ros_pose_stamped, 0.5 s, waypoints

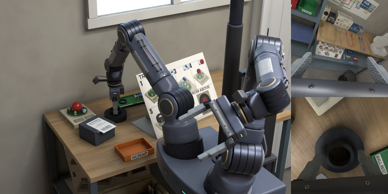R 103 -675 54, 0 0 -100, -41 -91 0, 72. L 347 331 520, 84 -29 -45, -10 -91 40, 110. Base. Camera 943 1181 1172, -42 -78 -46, -88 48 0
right_pose: {position: {x: 0.1026, y: -0.6752, z: 0.0543}, orientation: {x: -0.977, y: 0.212, z: 0.000, w: 0.000}}
right_gripper: {position: 0.0724}
left_pose: {position: {x: 0.3468, y: 0.3312, z: 0.5200}, orientation: {x: 0.851, y: 0.055, z: 0.481, w: 0.204}}
left_gripper: {position: 0.1100}
base: {forward: 0.0000, left: 0.0000, turn_left: 0.000}

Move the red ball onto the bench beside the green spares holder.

right_pose: {position: {x: 0.1682, y: -0.7095, z: 0.1013}, orientation: {x: -0.919, y: 0.373, z: -0.081, w: -0.098}}
left_pose: {position: {x: 0.3466, y: 0.3319, z: 0.5199}, orientation: {x: 0.851, y: 0.055, z: 0.482, w: 0.204}}
